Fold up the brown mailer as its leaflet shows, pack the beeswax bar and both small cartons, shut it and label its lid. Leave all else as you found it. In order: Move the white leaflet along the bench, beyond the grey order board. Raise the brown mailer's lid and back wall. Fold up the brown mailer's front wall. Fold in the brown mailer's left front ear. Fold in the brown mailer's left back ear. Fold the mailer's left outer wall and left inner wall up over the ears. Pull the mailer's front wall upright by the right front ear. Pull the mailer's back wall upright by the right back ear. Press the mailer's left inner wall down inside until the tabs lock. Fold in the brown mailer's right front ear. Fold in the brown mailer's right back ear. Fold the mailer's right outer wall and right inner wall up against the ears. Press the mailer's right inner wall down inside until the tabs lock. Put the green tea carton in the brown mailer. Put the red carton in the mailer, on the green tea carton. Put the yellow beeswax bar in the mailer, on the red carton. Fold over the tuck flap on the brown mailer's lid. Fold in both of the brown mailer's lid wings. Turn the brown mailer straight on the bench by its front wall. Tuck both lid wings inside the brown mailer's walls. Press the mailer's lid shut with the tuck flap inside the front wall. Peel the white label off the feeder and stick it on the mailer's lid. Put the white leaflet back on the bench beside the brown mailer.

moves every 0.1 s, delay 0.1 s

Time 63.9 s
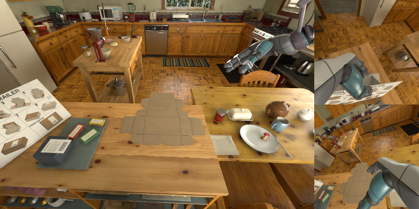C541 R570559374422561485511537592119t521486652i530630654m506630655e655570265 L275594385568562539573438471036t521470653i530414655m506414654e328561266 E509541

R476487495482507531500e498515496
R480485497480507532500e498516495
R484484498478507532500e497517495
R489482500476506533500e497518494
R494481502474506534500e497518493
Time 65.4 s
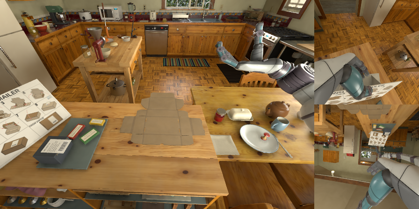C541 R573536388463426556408538490119t521486652i530630654m506630654e650596254 L275594385568562539573438471036t521470653i530414655m506414654e328561265 E509541

R533509522469500536500e498509491
R530503523473503531500e500504495
R526490522478508524500e502495500
R520483520482511515500e505488504
R513474514486513505500e507481507
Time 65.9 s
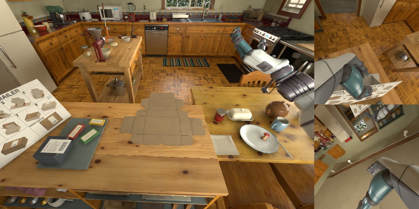C541 R591539402503456590404473490119t521486652i530630654m506630654e650598251 L275594385568562539573438471036t521470653i530414655m506414654e328561265 E509541

R508469509489514498500e508476509
R505468504490513492500e509473509
R502469500489512488500e509469508
R499470494489511486500e509468507
R497475489488510485500e509468504
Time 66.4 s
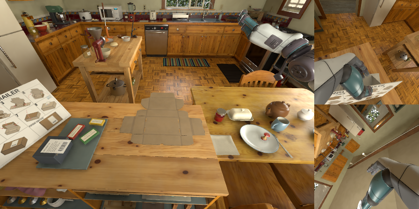C541 R596526406523475594404477517119t521486652i530630654m506630654e654586255 L275594384568562539573438471036t521470653i530414655m506414654e328561265 E509541

R496482486487508484500e509469503
R495484483487505483500e508469502
R494492481485504484500e507471502
R493498480484502485500e505474503
R491509483482500486500e502479506
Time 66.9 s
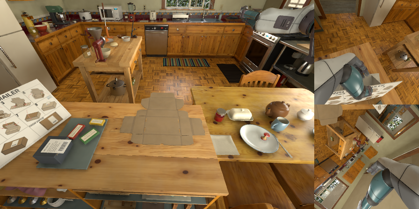C541 R594517399530488595406511531119t521486652i530630654m506630654e658571257 L275594385568562539573438471036t521470653i530414655m506414654e328561265 E509541

R487521488479498490500e498485512
R481539496474497496500e493492522
R474556506470497504500e486502533
R469565514469498510500
R466564517471499513500
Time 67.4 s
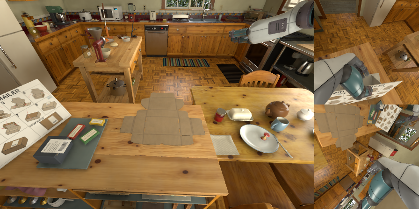C541 R588531394527517595408535520119t521486652i530630654m506630654e656566266 L275594385568562539573438471036t521470653i530414655m506414654e328561266 E509541

R465561514474500513500
R465557510476501512500
R465553507477501511500
R465549505478501510500
R465547503479501509500
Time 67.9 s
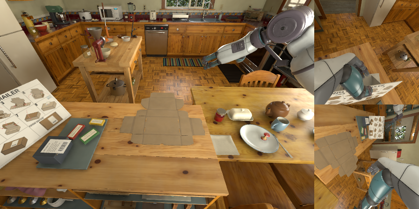C541 R568568399516567572402519505119t521486652i530630654m506630654e644574283 L275594385568562539573438471036t521470653i530414655m506414654e328561265 E509541

R465543500480501508500
R466540498481501507500
R468535496482501506500
R469533495483501506500
R471529494484501505500
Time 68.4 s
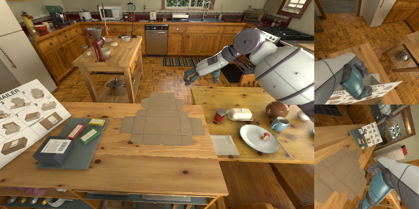C541 R549591398507590544400506502119t521486652i530630654m506630654e632582294 L275594385568562539573438471036t521470653i530414655m506414654e328561265 E509541

R473527493486501504500
R475523493487500503500
R477521493488500502500
R479518493489500502500
R481516494490500502500
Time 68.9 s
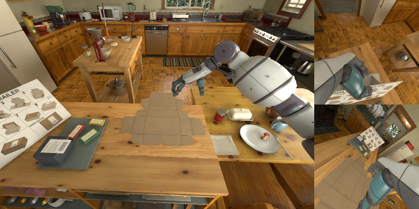C541 R535605393501598519400500502119t521486652i530630654m506630654e622588301 L275594385568562539573438471036t521470653i530414655m506414654e328561265 E509541

R483514494491500501500
R486511495493500501500
R489509495494500501500
R492507496495500501500
R493505497497500500500
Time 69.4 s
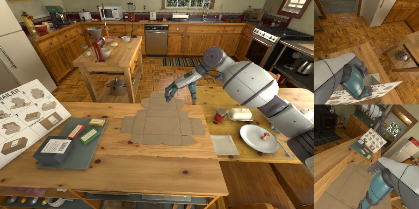C541 R527611390499600505400499502119t521486652i530630654m506630654e616591305 L275594385568562539573438471036t521470653i530414655m506414654e329561265 E509541

R495503498498500500500
hold
R500501500
hold
hold
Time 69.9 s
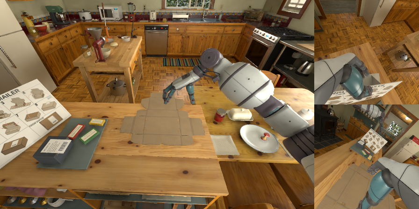C541 R525613389498600500400498502119t521486652i530630654m506630654e614592306 L275594385568562539573438471036t521470653i530414655m506414654e329561265 E509541

hold
Lt500501500i499499500
Lt500509502i498489503m500510494
Lt500524502i496474502m501523476
Lt501532501i494463499m502530454
Lt501532497i494473496m502519451
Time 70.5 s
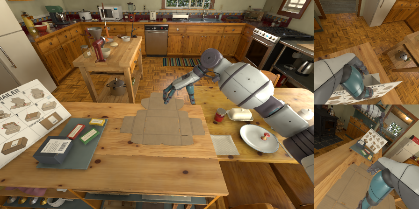C541 R525614389498600500400498502119t521486652i530630654m506630654e614592306 L275594385568562539573438471045t521480655i528402657m507426645e328561265 E509541

Lt500522496i495483496m501508469
Lm501500485
Li499493498m500500494
hold
hold
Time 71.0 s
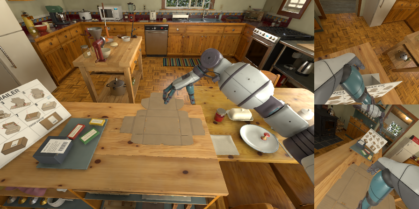C541 R525614389498600500400498502119t521486652i530630654m506630654e614592306 L275594385568562539573438471084t521513652i521373654m508445595e328561265 E509541

L503498501500501501500t500497501
Rt500503501i500497501m500496500 L519489508501505503500t500492501i500503501
Rt500507501i500493501m500493500 L537479516501510505500t500488501i500507502
Rt500510501i500490501m500490500 L548478520501513506500t500488501i500510502
Rt500511500i500490500m500489500 L552484521501513506500t500489500i500511501
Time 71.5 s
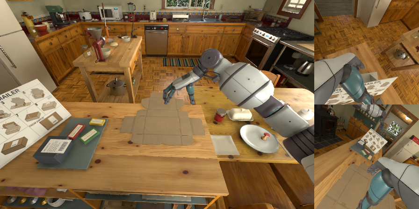C541 R525613389499600500400499502116t522489653i530626655m506627654e615592306 L283590388568564535573441466076t521506653i521374654m508446593e328560265 E509541

Rt500510500i500490500m500489500 L553494522502513506500t500489500i500510500
Rt500510500i500490500m500489500 L552499522502513506500t500489500i500510500
R499499500t500506500i500496500m500495500 L552502522501513506500t501490496i500510500
Rt500505500i500496500m500496500 L553503522501513505500t502490489i500510496
Rt500504500i500499500m500499500 L555504522502513505500t502491485i501510490
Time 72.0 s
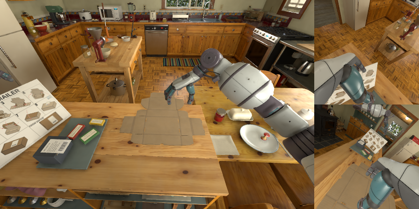C541 R525613389498600500400498502085t522505653i530610655m506611654e614592306 L310587399566572520569450448049t521488653i521391655m508446593e330564268 E509541

Rt500509500i500496500m500497500 L555503522502513506500t500499496i501506492
Rt500501500i500499500m500499500 L554503522501513506500t500500498i501504492
Rt500498500m500499500 L554504522501513506500t499498496i501503493e513513524
R499501500 L554506522501512506500t498497495
R499503501 L553508521501512506500t500499497
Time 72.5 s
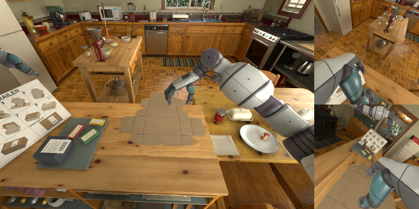C541 R525613389499600500400499502078t522510653i530608655m506608654e614592306 L338589410561579506560459431035t523481641i523404642m508446593e335572279 E509541

R498504501 L553511521502513506500
R498507501 L552515522502513506500
R497509501 L551519522501513506500
R497510502 L550520521501512506500
R496510502 L550521521502512506500
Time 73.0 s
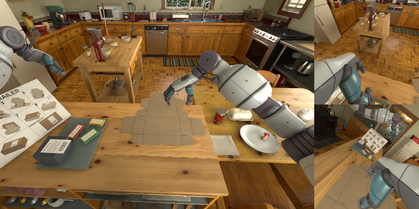C541 R524616389498600500400498502080t522508653i530608655m506608654e614593306 L365596421552585494547467418034t523479638i524405640m508446593e345579293 E509541

R496510501 L550521521502513506500
R496510501 L551522521501513506500
R496510501 L551522521501512506500
R496510502e498501500 L551522521502512506500
R497510502 L551521520502513506500
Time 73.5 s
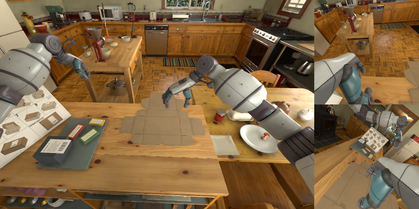C541 R521621390498600500400498502080t522508653i530608655m506608654e612595306 L391607431540591485530472409034t523479638i524405640m508446593e358586308 E509541

R497509502 L551520520502513506500
R496511501 L551522520502512507500e531504525
R496511501 L551522521502512507500
R497509502 L550521521502512506500
R497510502 L551523520502512506500
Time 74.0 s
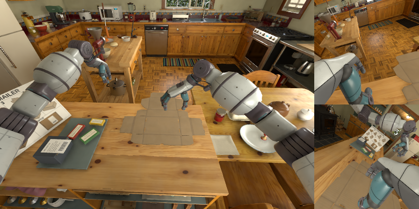C541 R520627391498600500400498502080t522508653i530608655m506608654e610597306 L417619443525595480510477403034t523479638i524405640m508446593e375589321 E509541

R496511502 L551522520502512506500
R496510501 L551521520502513507500
R496509501 L551521520502513507500
R497509502 L552522520502512507500
R497510502500501500500 L552522520502512506500
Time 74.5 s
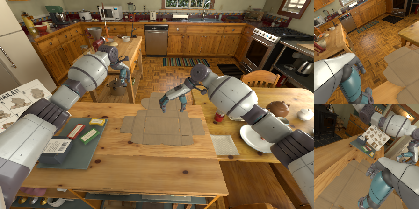C541 R518632392498600500400498502080t522508653i530608655m506608654e608599306 L443631453509597478490479403034t523479638i524405640m508446593e397590334 E509541

R496510502 L552522519502513506500
R496510501 L547520518502512506500
L530513512502507504500
R500502500 L511505504
hold
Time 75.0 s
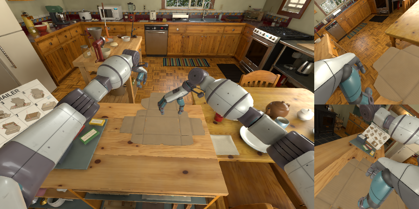C541 R516637393498600500400498503080t522508653i530608655m506608654e606601306 L467641462494598479472478406034t523479638i524405640m508446593e422586343 E509541

hold
hold
hold
L501501501
R501501500 L501501501
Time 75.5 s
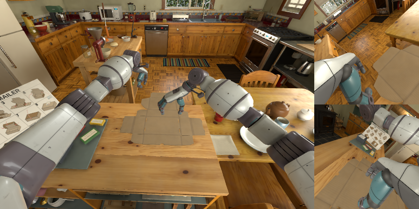C541 R516637393498600500400498503080t522508653i530608655m506608654e607601306 L467641463494598480472479406034t523479638i524405640m508446593e422587343 E509541

hold
R500500500
hold
hold
R500507499499500500500e497510500 L500508499499500500500e500507501
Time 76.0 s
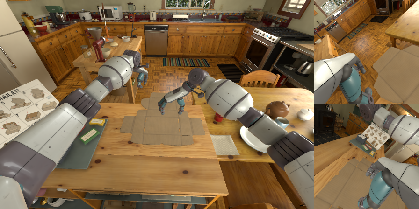C541 R516637393498600500400498503080t522508653i530608655m506608654e607601306 L467641463494598480473479406034t523479638i524405640m508446593e422586343 E509541

R500519498498500501500e492533499 L500522498498500500500e503528501
R499529497e489552499 L500534497e503550502
R499525500e491554502 L500529500e502557502
R500509504e493540506 L499507504e502544503
R501495503502499499500e493522506 L500489504503500500500e507524503
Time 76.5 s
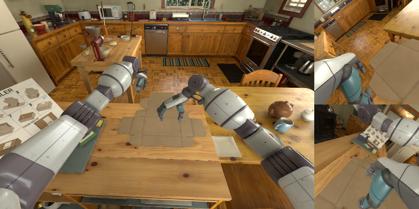C541 R515641384497600497400497503080t522508653i530608655m506608654e602612297 L466647454495597477472477407034t523479638i523405640m508446593e422597336 E509541

R500492500502499499500e493509503 L500485501e508509501
hold
hold
L501507500
hold
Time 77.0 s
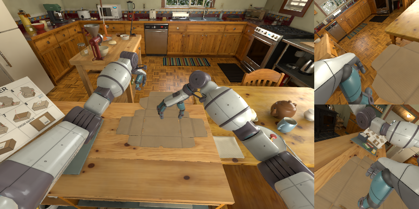C541 R515635383498600500400498502080t522508653i530608655m506608654e599615297 L465639453495598480473479406034t523479638i523405640m508446593e424600334 E509541

Le496496501
Le489492502
Le483487504
Le481484504
L500500501e482483504
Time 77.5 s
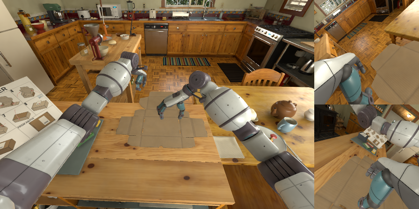C541 R515635382498600500400498502080t522508653i530608655m506608654e599615296 L465640453494598480473479406034t523479638i523405640m508446593e420597335 E509541

Le483483504
Le484482504
Le485482504
Le486481504
Le488480504
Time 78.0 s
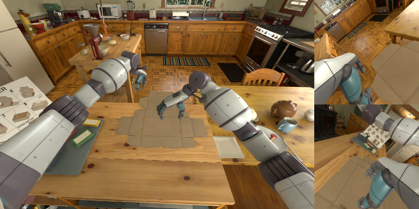C541 R515635382498600500400498502080t522508653i530608655m506608654e599615296 L465639453494598480473479406034t523479638i523405640m508446593e412587337 E509541

L500500500e489479503
L500499500e493484503
hold
hold
hold
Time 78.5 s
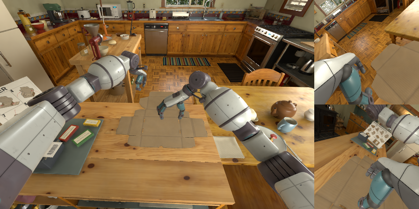C541 R515636382498600500400498502080t522508653i530608655m506608654e599615296 L465640452494598480473479406034t523479638i523405640m508446593e407579338 E509541

hold
hold
R501518498 L501519501498500501500
R503536497 L502537503497501501500
R504544496499501500500 L503546503496501502500
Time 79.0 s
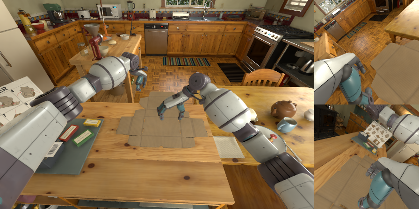C541 R515638382498600500400498502080t522508653i530608655m506608654e599615296 L465642453494598479473478406034t523479638i523405640m508446593e409580339 E509541

R503535499500501500500 L503539503
R501525499 L502530501499500501500
R500518498 L499526498
R499508498 L499513499
R500503499
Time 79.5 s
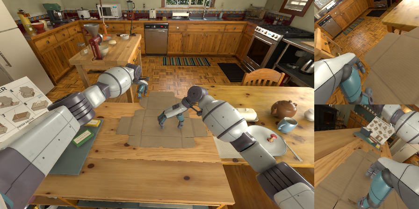C541 R516655381498600499400498503080t522508653i530608655m506608654e598622290 L466661453492596475472474408034t523479638i523405640m508446593e419586339 E509541

L500501500
hold
hold
hold
R499499500
L499499499
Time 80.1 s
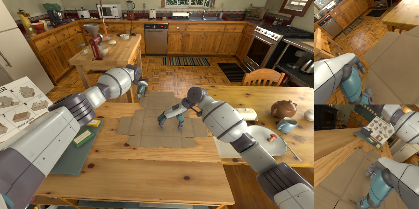C541 R516655381498600500400498503080t522508653i530608655m506608654e598622290 L466662453492597475472474408034t523479638i523405640m508446593e419587339 E509541

hold
hold
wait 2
R500502500
R500505500
R500508500
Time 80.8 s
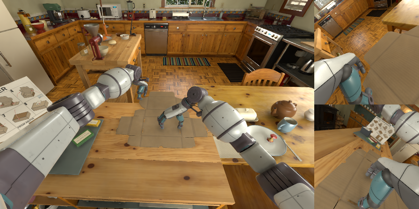C541 R516655381498600500400498503080t522508653i530608655m506608654e598622290 L466662453492597475472474408034t523479638i523405640m508446593e418587339 E509541

R500508500
R500510500
R500512500
R501512500t499501500
hold
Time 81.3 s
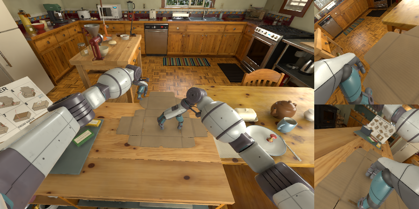C541 R516657382499600500400499503081t522507653i530608655m506608654e598622291 L466662453492597475472474408034t523479638i523405640m508446593e419587339 E509541

hold
hold
Rt499502501 L500499497
R501514500m500501501 L500499492e482501496
R501516500 L500499490499500500500
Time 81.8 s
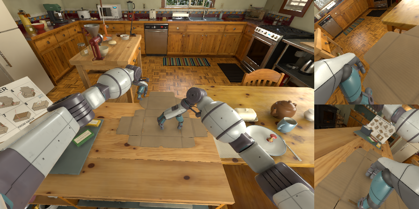C541 R515657381499600500400499503081t522507653i530608655m506608654e598622291 L466662452492597475472474408034t523479638i523405640m508446593e418587339 E509541

R501518500 L501496493498500500500
R502519500i501501499 L503493498496500501500
Rt499503500 L504490502494500501500i500505500
L505488504493500501500i501507500
Rm499502502 L505487503493501501500i501508499
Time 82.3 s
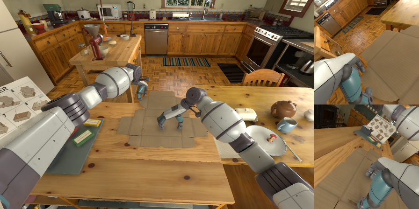C541 R516657382500600500400500503081t522506653i530608654m506607654e598622291 L466659449491595471473470408036t523479638i523400640m508446593e416585339 E509541

Rt499504500 L504485502493501500500i501508499
Ri500500501 L504483501493501499500i501508498
Rt499505501i499500501 L503477498493501497500i501509498
Rm499503502 L502469495494502495500
Ri499499500 L502465489495502494500i501509498
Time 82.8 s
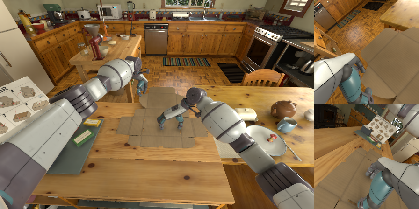C541 R515657381499600501400499503081t522506653i530609655m506608654e598622291 L466649449492592461473460412035t523479638i523402640m508446593e422579343 E509541

L501464484496501493500e471493496
Rt499505500 L500465481497501493500
L500465479497501494500
L500469476497501495500i501505500
L500471473497501496500
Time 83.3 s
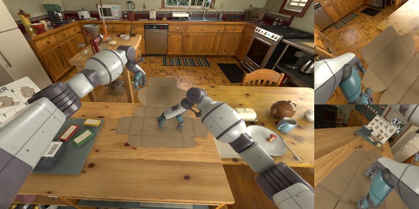C541 R516657382500600501400500503081t521507653i529608655m506608654e598622291 L466631440502590457469460414033t523479638i524407639m508446593e407576340 E509541

Rt499505500m500503502 L500476470498501497500i500502501
L500479467499501497500i500500501e466500486
R501520501 L499482465i500499501
Rm499503502 L499484464500500499500i500498500
R501520500t498506501 L499489463501500499500i500498500
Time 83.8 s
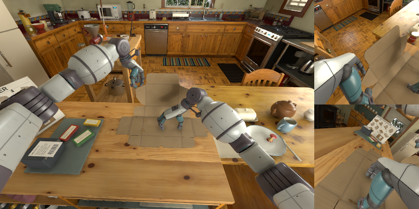C541 R516657382499600501400499503080t522507653i529608655m506608654e598622291 L465618425506590457466461414032t523480638i524409640m508446593e389577332 E509541

L499493462501500499500i500498500
L499496462501499498500
L499498464501499498500i500499501
L499500478501500499500
L500501494
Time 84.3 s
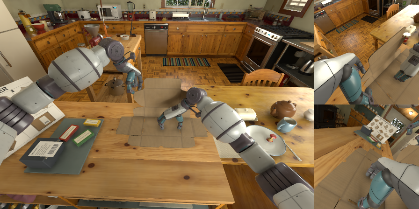C541 R516657382499600501400499503080t521507653i529608655m506608654e598622291 L465612402509592462467467412034t523479638i524405640m508446593e373579321 E509541

hold
R501521501t499506500 Li500501499
hold
hold
L500503504499500500500
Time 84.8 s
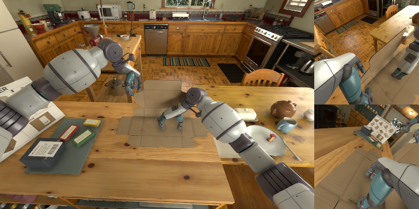C541 R515657382499600501400499503080t521507653i529608655m506608654e598622291 L465611400509592463466467412034t523479638i523404640m508446593e371580320 E509541

L500504506
L501504506
L501504505
hold
L500503503
hold
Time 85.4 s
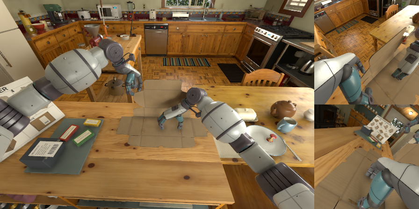C541 R516657382499600501400499503080t521507653i529608655m506608654e598622291 L465612401509592462466467412034t523479638i523405640m508446593e372580321 E509541

L501504517498500500500e508496508
L502507540496501501500e525494520
Rt499507500 L502511555496501500500e536496526
L502517558497501498500e538499523
R503520501499501501500 L499521552499500496500e532501518
